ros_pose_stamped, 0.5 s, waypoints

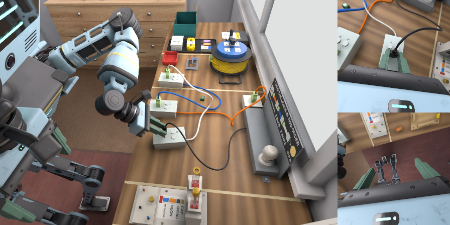R 389 -187 315, 0 0 -100, 0 -100 0, 110. L 526 126 78, 70 14 -70, 18 -98 -1, 23. Base. Camera 634 -314 634, -12 68 -72, 99 13 -5
right_pose: {position: {x: 0.3892, y: -0.1872, z: 0.3146}, orientation: {x: -1.000, y: 0.000, z: 0.000, w: 0.000}}
right_gripper: {position: 0.1100}
left_pose: {position: {x: 0.5259, y: 0.1257, z: 0.0777}, orientation: {x: -0.920, y: -0.082, z: -0.382, w: 0.041}}
left_gripper: {position: 0.0229}
base: {forward: 0.0000, left: 0.0000, turn_left: 0.000}

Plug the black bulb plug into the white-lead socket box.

right_pose: {position: {x: 0.3897, y: -0.1870, z: 0.3145}, orientation: {x: -1.000, y: 0.000, z: 0.000, w: 0.000}}
left_pose: {position: {x: 0.5284, y: 0.1319, z: 0.0738}, orientation: {x: -0.918, y: -0.085, z: -0.386, w: 0.043}}
left_gripper: {position: 0.0002}
base: {forward: 0.0000, left: 0.0001, turn_left: 0.000}
